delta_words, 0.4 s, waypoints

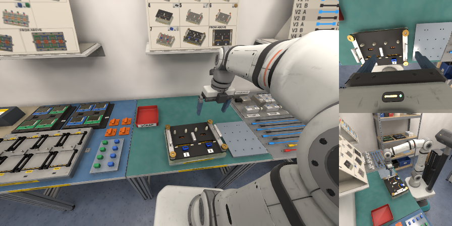R 191 344 384, 0 100 0, 99 0 16, 110. Base. Camera 549, 0 68 73, 100 0 0

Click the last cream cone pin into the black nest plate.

done
